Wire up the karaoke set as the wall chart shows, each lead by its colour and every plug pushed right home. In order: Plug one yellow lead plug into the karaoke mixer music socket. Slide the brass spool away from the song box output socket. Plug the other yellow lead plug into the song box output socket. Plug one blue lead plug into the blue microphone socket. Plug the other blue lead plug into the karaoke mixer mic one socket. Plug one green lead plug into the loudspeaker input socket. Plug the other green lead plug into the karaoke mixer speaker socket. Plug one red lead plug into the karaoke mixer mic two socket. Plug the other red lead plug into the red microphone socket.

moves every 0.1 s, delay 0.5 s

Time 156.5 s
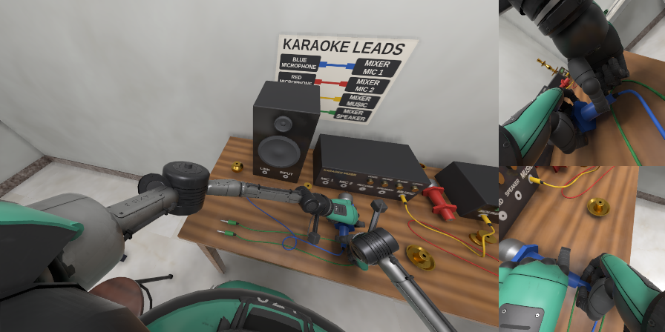C548 R577643296473583549584545470002t514535606i518558609m506545563r490543556l478542551e596593200 L584643308538592512409534523012t512470607i520431609m506455563r490457556l478458551e467574302 E514545

R523499492 L523500488
R525499492e514485489 L525500487e522508485
R524499493e514485490 L524501488e521511481
R521498494 L521501489e519510481
R516499496 L516501491t505478489
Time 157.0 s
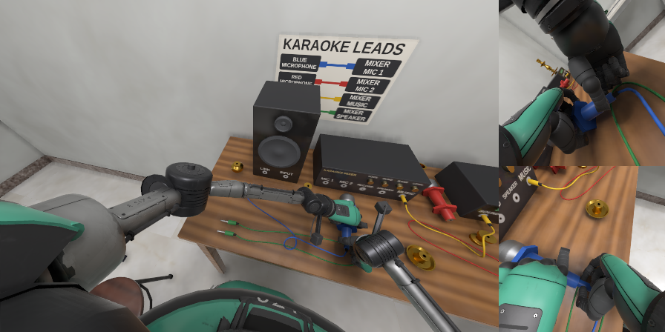C548 R580643295473583549584545470002t514535606i518558609m506545563r490543556l478542551e598591198 L586643307538592512409534523012t512471607i520432609m506455563r490457556l478458551e470574300 E514545

R512499498 L511501492
L506501495
hold
hold
R501499501t504515492i504483489 Lt504483492i501518490
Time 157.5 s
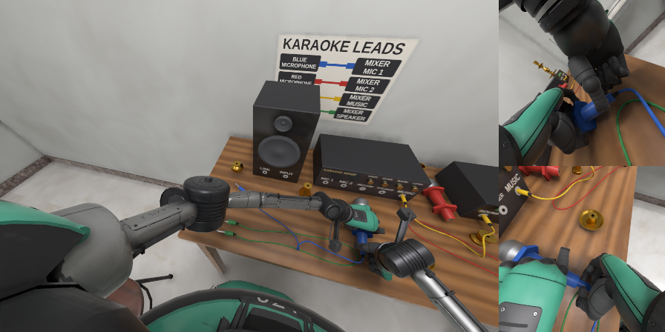C548 R591643290473583549584545471002t514535606i518558609m506545563r490543556l478542551e603584193 L597643302538592511409534523012t513471607i520432609m506455563r490457556l478458551e480578293 E514545

R501499499t501505498i501494497 Lt501494498i500507498
R501499498t500499500i500501500 Lt500501500i500499500
Rt500498500 Lt500501500
R500500499t500498500i500502500 L501500498t500502500i501497500
Rt500497500i500502500 L501497499t500503500i501497500
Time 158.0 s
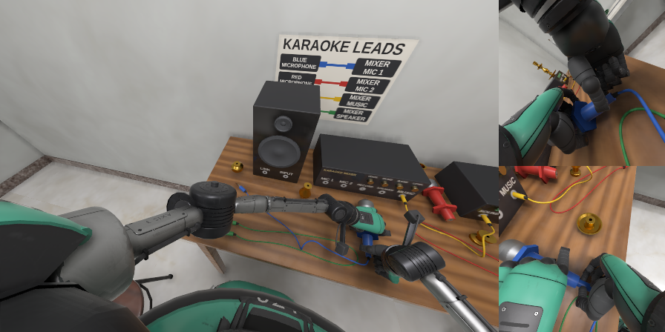C548 R594643289473583549584545470002t514535606i518558609m506545563r490543556l478542551e605583191 L600643301538592512409535523012t512471607i520432609m506455563r490457556l478458551e483578291 E514545

R499500499t500494501i499507499m500500502r500499501l500499501 L501488499500499500500t500507501i500494500m500500502r500501501l500501501
Rt501489500i498511499m500499506r500497503l501498503 L498478501500497500500t501510501i498491499m500501506r501503503
Rt502493500i499508499r500498506l501498505 L488471504498494501500t503508501i497493499r500502506l500501504
Rt502497500m500500506r500500505 L476469510495490501500t503505499i497498499m500500506r500501504l501503504
Rt502501500m500500506r500500503 L464474516493485501500m500500506r500500503l501502506
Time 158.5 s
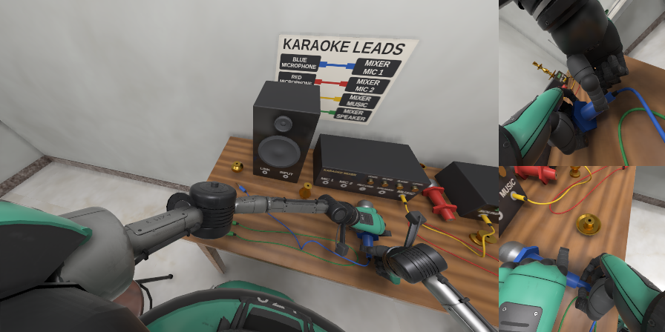C548 R594642289473583549584545471005t514532606i518560609m506545563r490543556l478542551e605582190 L600643301538592512409534523015t512472607i519430609m506455563r490457556l478458551e483578291 E514545

R500498499r500500502l500500502 L456481520492482501500t502501500r500500502
R499490496m500500503r500500502 L452488522492481501500t501500500m500500503r500500502
R497481494500498499500r500500502l500500502 L451491522492482501500t501500500r500500502l500500502
R489473499500495498500r500500502l500500502 L450492521492482501500r500500502
R481470509500492497500r500500502e508500513 L450492522492482501500r500500502
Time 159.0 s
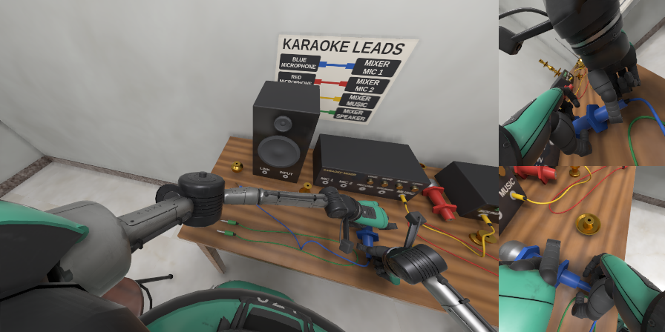C548 R593643289473583549584545471019t516523606i517570608m506544569r490540561l479539556e604582190 L596632302536593512407534515029t514483607i517421608m506456569r490460561l478460554e474577297 E514545

R473476525500489495500 L450493522492482501500r500500502
R469485537500486494500 L450493522492482501500
R467492544501486494500 L450493522491481501500
R467495545501486494500 L450492522491481501500
R466496545501486494500 L450492522492482500500
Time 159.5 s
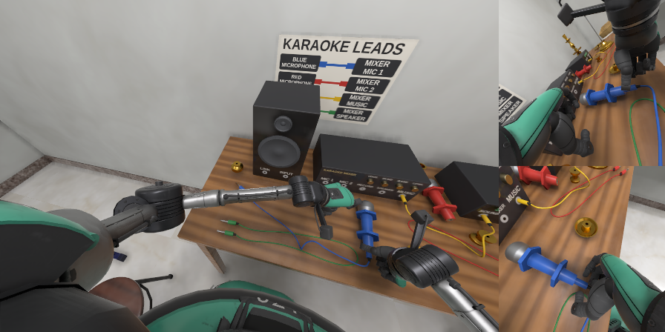C548 R592636287473583548586544473018t517524606i517570608m506544574r490540564l478539558e606580189 L572625313532594510408533481029t516483607i516422608m506456574r490460564l478461559e450585295 E514545

R466495545501486494500 L450492522492482500500
R466496544502486494500e482509547 L449493522492482499500
R465496543502486494500e483505545 L449492522492482498500
R462496540502486494500e480503542 L449492522493482497500
R459497537502486495500e477502538 L449492521493482497500
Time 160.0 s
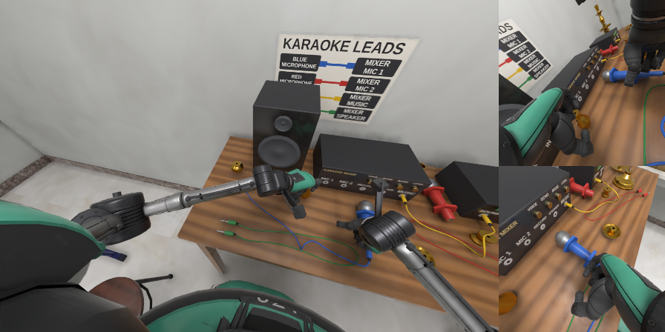C548 R574628307471586542594534496018t517524606i517570608m506544574r490541566l478539559e601592214 L544620325528596505421526445029t516483607i516422608m506456574r490460566l478461560e426586288 E514545

R455498532503486495500e477501534 L449492521494482496500
R452498527503486495500 L449492521495482495500
R450499522504485495500 L450492521495482494500
R448499518504486495500 L449492521495482494500
R447500514505486496500e475498520 L450492521495482494500
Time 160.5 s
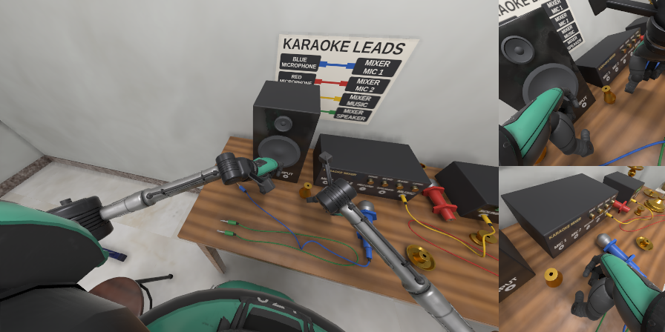C548 R558626327471588537595524518018t517524606i517570608m506544574r490541566l478539559e593595233 L520616335530595502441520422029t516483607i516422608m506456574r490460566l478461560e412581283 E514545

R446500511505486496500e476497519 L450492521495482494500
R446501510504486496500e475496518 L450492521495482493500
R447503510504487496500e473496517 L450492521495482493500
R453507509504488497500 L449491521495482494500
R462513506504489497500 L450492521495482494500
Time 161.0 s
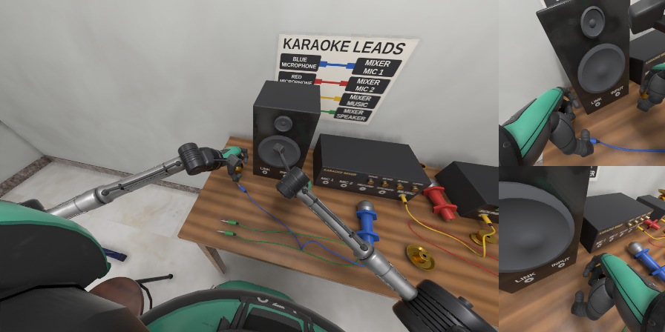C548 R533626340471589534589513543018t517524606i517570608m506544574r490541566l478539559e579595249 L494612346538592503471516406029t516483607i516422608m506456574r490460566l478461560e397572275 E514545

R479516503503492498500 L454492519496483495500
R493516501 L460493517497485495500
R501511500 L470494512497489497500
L480496508498493498500
L489498504499496499500
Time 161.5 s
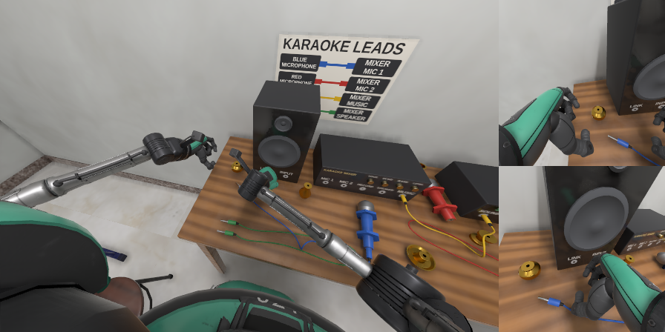C548 R506627345470589533577503563018t517524606i517570608m506544574r490541566l478539559e566593258 L469608357547588509504508400029t516483607i516422608m506456574r490460566l478461560e386558269 E514545

L496499502
hold
hold
hold
hold
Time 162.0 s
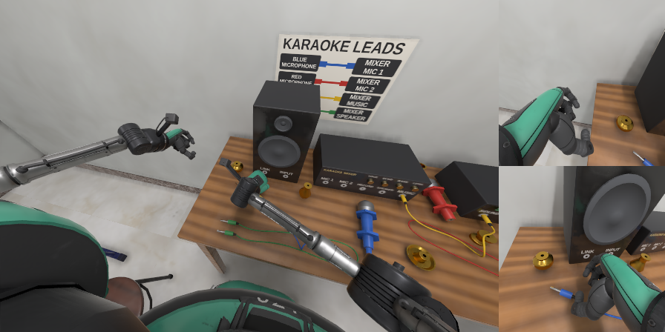C548 R500633346469589533573500569018t517524606i517570608m506544574r490541566l478539559e563593258 L451605365551585515527501404029t516483607i516422608m506456574r490460566l478461560e382547267 E514545

R494508502
R489516505
R485523507500499500500e486495507
R487526507e490491512
R493524504e495490513
R498518501e500493510
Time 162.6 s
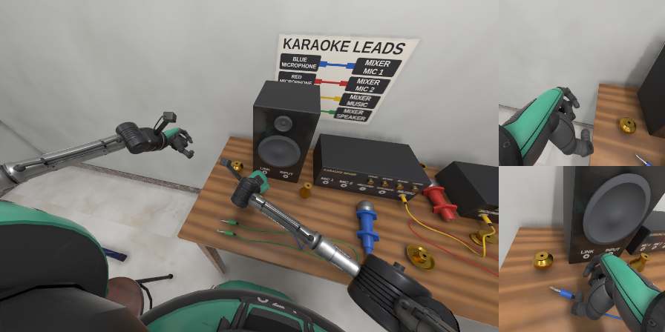C548 R500633346469589533573500568018t517524606i517570608m506544574r490541566l478539559e563594258 L450605365551585515528500404029t516483607i516422608m506456574r490460566l478461560e382547267 E514545

R501510500e501496505
Re501499502
hold
hold
hold
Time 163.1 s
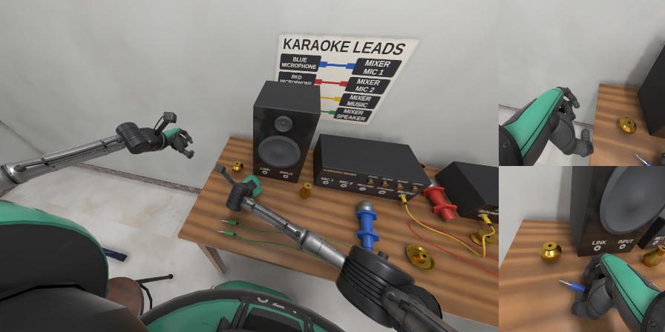C548 R494645349469589533572500569018t517524606i517570608m506544574r490541566l478539559e558590263 L450605365551585515528500404029t516483607i516422608m506456574r490460566l478461560e382547267 E514545

R500502500
R500504500e500497503
R500506500e501495505
R500505500e501495506
R500506499e501497504
R501499500e500501499
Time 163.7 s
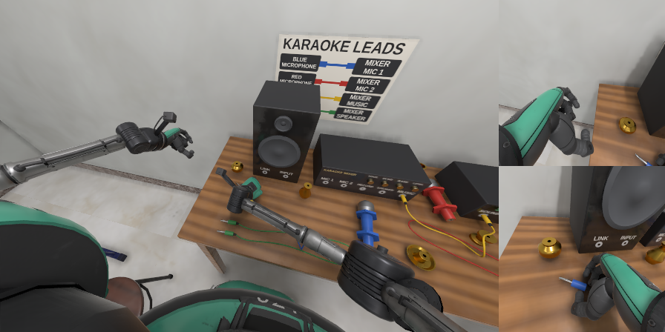C548 R495647349469589533572500569018t517524606i517570608m506544574r490541566l478539559e558590263 L450605365551585515528500404029t516483607i516422608m506456574r490460566l478461560e382547267 E514545

R501499500
hold
hold
hold
hold
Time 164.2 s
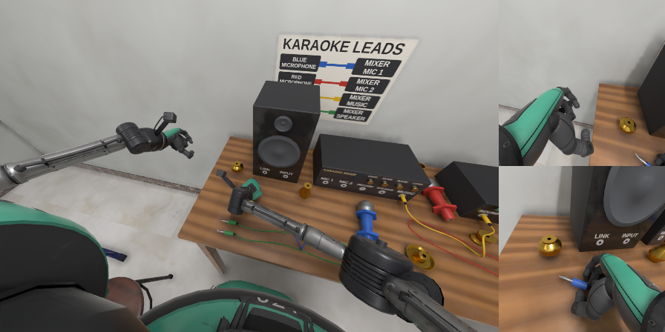C548 R495648349468589533572500569018t517524606i517570608m506544574r490541566l478539559e558588265 L450605365551585515528500404029t516483607i516422608m506456574r490460566l478461560e382547267 E514545

R500501499t500503500i500497500
Rt501505500i501495500e501497503
R500501499499501500500i501495500
Rt500503500i500495500
R500501500500500500500i500495500
Rt500501500i501495500
Rt500502500i501495500
Rt500504500i501495500
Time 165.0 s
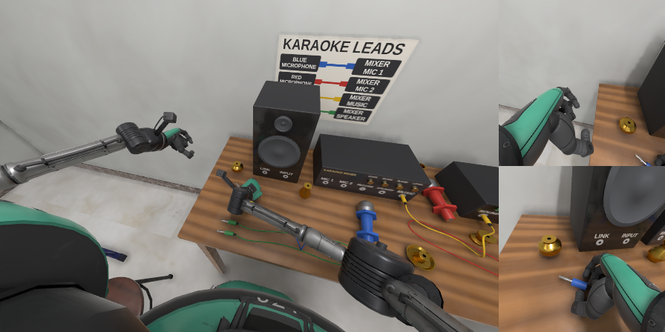C548 R494649349468589533572500569015t517526606i517568608m506544574r490541566l478539559e558588265 L450605365551585515528500404029t516483607i516422608m506456574r490460566l478461560e382547267 E514545

Ri500495500
Rt500501500i499500500
Rt500504498i501496498m500500499r500500499
Rt500508497i501492496m500500497r500500497l501500497
Rt501510496i502490495
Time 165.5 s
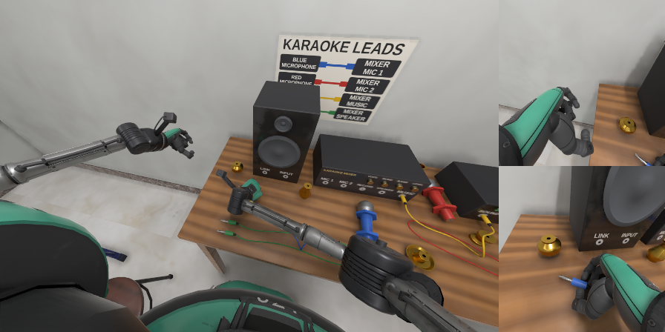C548 R494649349469589533573500569007t518530606i519560608m506544574r490541566l478539559e558588266 L450605365551585515528500404029t516483607i516422608m506456574r490460566l478461560e382547267 E514545

Rt501510496i502490495m500500497r500500497
Ri502490495m500500497r500500497l501500498
R500499501m500500497l501501498
R501490501m500500497r500500497l500500498e505495505
R502478500499502501500t500508496i501491496m500500497l500500498e509493507
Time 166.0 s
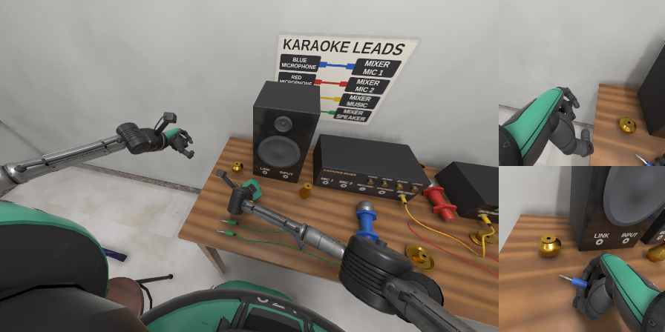C548 R495649349469589533573500569003t518533606i519558607m507544573r490541565l479539558e558588266 L450605365551585515528500404029t516483607i516422608m506456574r490460566l478461560e382547267 E514545

R507466497498504502500t500507497i501492496m500500497r500501497l500500498e516494505
R515461492498505503500t500506497i501493496m500500497l500501498e523497501
R530466486497508504500i502491495m500500497e533500494
R542474481496510506500t501508496m500501498r499501498l500501499e539503487
R549483477495511506500t501509495i502490494l500501499e542504481
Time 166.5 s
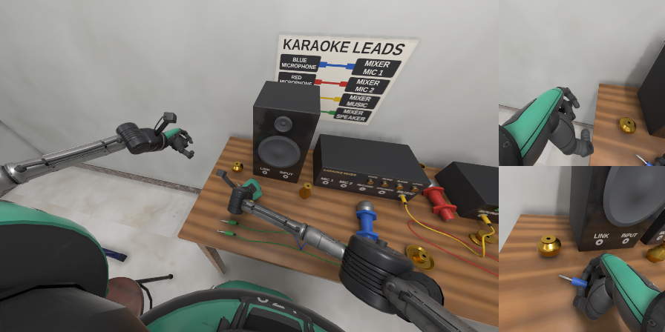C548 R495648349469589533573500569002t518533606i519557608m507544568r490540560l479540554e559587266 L450605365551585515528500404029t516483607i516422608m506456574r490460566l478461560e382547267 E514545

R551488476495511506500i502489494e542503477
R552490476496512506500r500501499e541502475
R552491476496512507500e540500473
R552491476495512507500e538497471
R552490476495511506500e536493470
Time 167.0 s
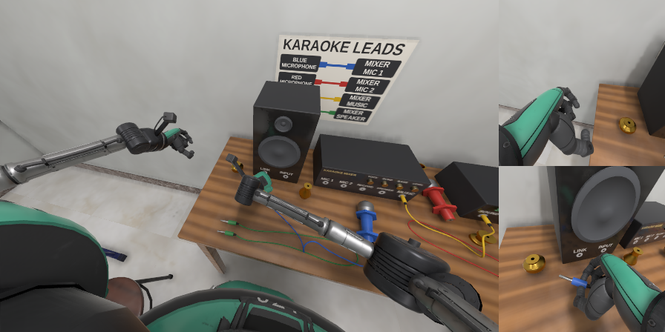C548 R506631344467588533580508560003t518533606i519558608m507544563r490541557l479541552e572586265 L450605365551585515528500404029t516483607i516422608m506456574r490460566l478461560e382547267 E514545

R550491476495511506500e534491469
R548492477496511506500e532489470
R540492482497509505500
R530494487497507504500
R516497493
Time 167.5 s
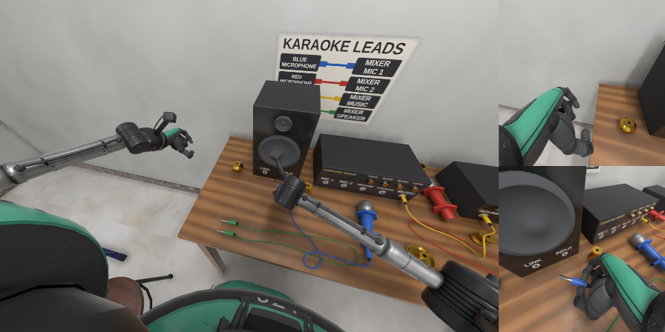C548 R532626332463587533588521542003t518534606i519558608m507545563r490543556l478541551e593587252 L450605365551585515528500404029t516483607i516422608m506456574r490460566l478461560e382547267 E514545

R506499497t501506498i501492496r500501500
Rt500503499i500494497
hold
hold
B500499500
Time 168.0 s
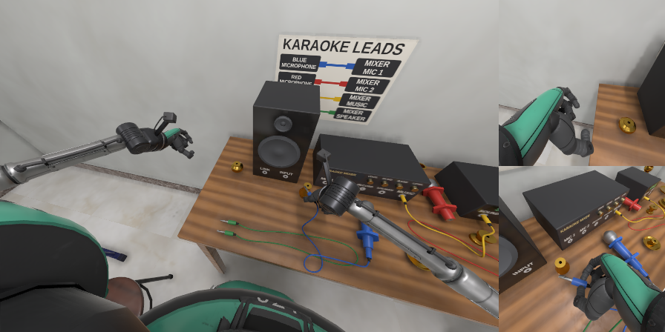C548 R555621322460585534591533524003t518534606i519558608m507545563r490543556l478541551e608581237 L450605365551585515528500404029t516483607i516422608m506456574r490460566l478461560e382547267 E514545

B500493500
B500482500
B499470500
B499460499
B499451499
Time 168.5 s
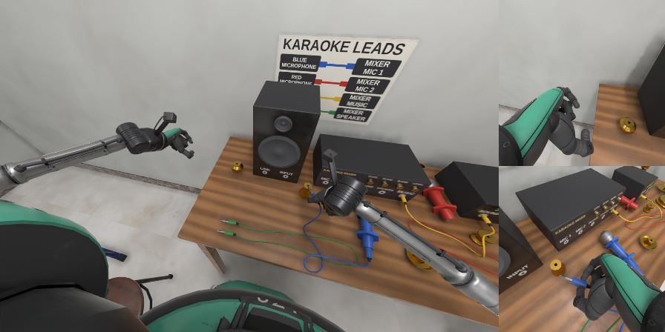C548 R555621322461585534591533524003t518533607i518558608m507545563r490543556l478541551e609581237 L450605365551585515528500404029t516483607i516422608m506456574r490460566l478461560e382547267 E514545

B499445499
B499443500
B499444499
B499448499
B499454499
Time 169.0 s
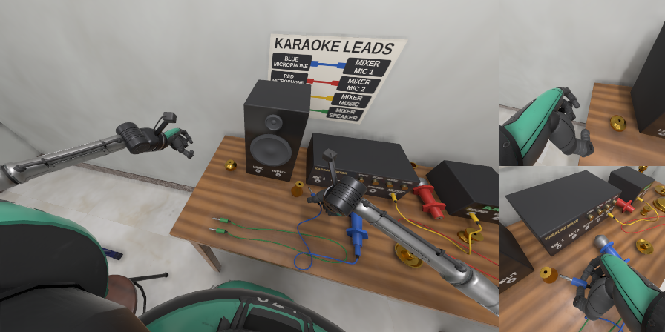C548 R555621322461586534592533524003t518533607i518558608m507545563r490543556l478541551e612581237 L450605365551584515528500404029t516483607i516422608m506456574r490460566l478461560e385547266 E514545

B499463500
B499474500
B500487500
hold
hold
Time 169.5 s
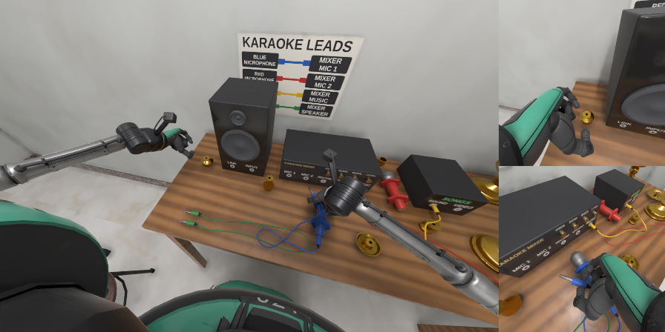C548 R555621322460585534591533524003t518533607i518558608m507545563r490543556l478541551e608581237 L450605365551585515528500404029t516483607i516422608m506456574r490460566l478461560e382547267 E514545

hold
hold
hold
hold
hold
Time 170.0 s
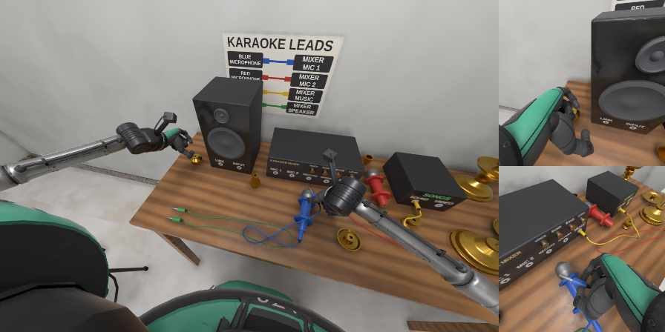C548 R555621322460585534591533524003t518533607i518558608m507545563r490543556l478541551e608581238 L450605366551585515528501404029t516483607i516422608m506456574r490460566l478461560e381547268 E514545

hold
hold
hold
R492495504500503502500 L509499497t500496500i500504500
R482490509500507504500 L518499494t501495500i501509500
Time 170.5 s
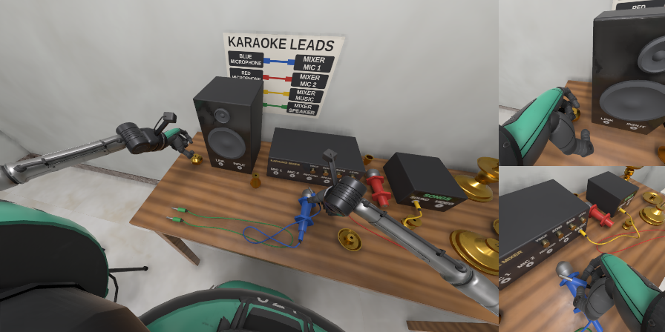C548 R555621322460585534591533524003t518533607i518558608m507545563r490543556l478541551e608581237 L450605365551585515528500404029t516483607i516422608m506456574r490460566l478461560e382547267 E514545

R471486515499511507500t500504497 L528500491i501505500
R464487518499513509500 L534501489t501497500i501505500
R460496519500515510500t500504498e463514527 L535504489i500503500
R461509518501517510500t500505497i501493496e463514521 L531507490499500500500t500498500i500503500
R463523517502517511500t500506497i501492496e463515512 L519510494t500498500
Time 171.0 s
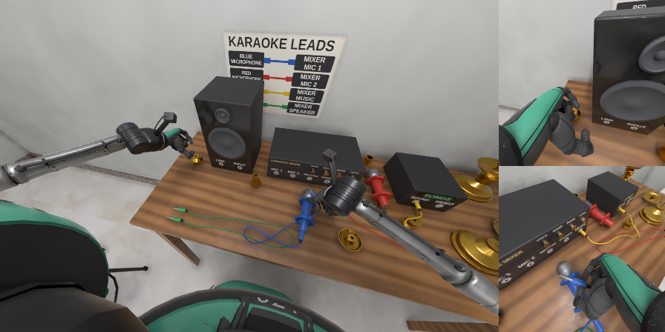C548 R554621322460585534591534522003t518533607i518558608m507545563r490543556l478541551e608582238 L451605365551585515528500404028t516483607i516423608m506456574r490460566l478461560e382548267 E514545

R465533517502516511500t501507496i502491495e464515505 L508511497t500500499i500502499
R470537516502514510500t501508496i502490495e465514500 L500508500t500495498i501506498m500500498r500500498l501499498
R477535514502512508500t501509495i502490494e465515495 Lt500500499i500501500m500500501r500499500l501500500
R488528511502508505500i502489494e476511494 Lt500496499i500503499m500500499r500500499l500500499
R497519508502505503500 Lt500500501i499497501m500500501r500500501l500500501
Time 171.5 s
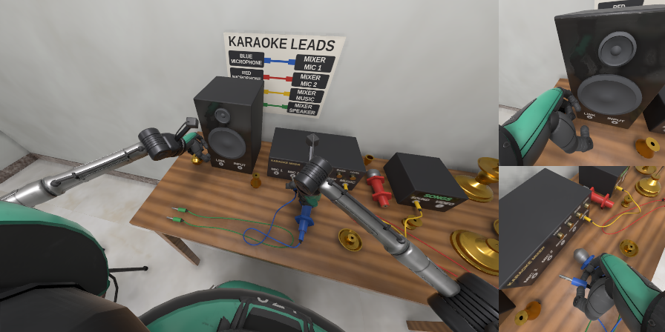C548 R536618331457579544588548500003t518533607i518558608m507545563r490543556l478541551e591589250 L466606360551585515528500404018t517477607i517432608m506456574r490460566l478461560e388562269 E514545

R502510505501502501500
Rt500507497i502491495
Rt500504498i501493497m500500499
Rt500503498i501494497
hold
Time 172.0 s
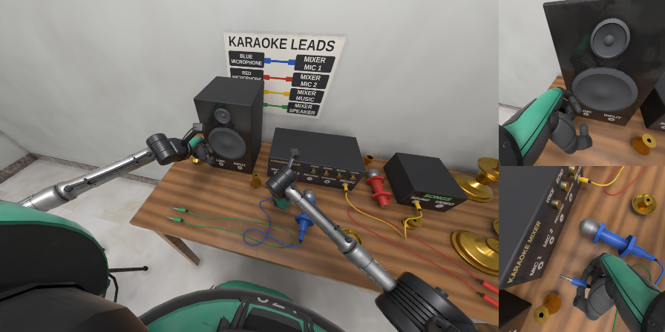C548 R523635340457571556577561482003t518533606i518557608m507545563r490543556l478541551e574596250 L468610360551585514528499404013t517473605i518435607m506456573r490460565l479461559e389565269 E514545

hold
R502503506499500500500m500500501
R503506513497501501500
R503508519496501501500 L500500500
R504507521496501501500
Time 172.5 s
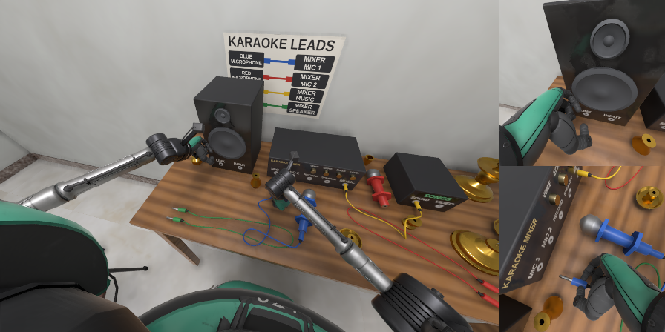C548 R523637341457570557577562482003t518533606i518558608m507545562r490543556l478541551e573596250 L468610360551585514528500404014t517474606i517433607m506456574r490460566l479461560e389565269 E514545

R503504518t500504498
R503501513t500505498i502492496
R502500507t500504498i502493496
Rt500503498i501494496
R500499500
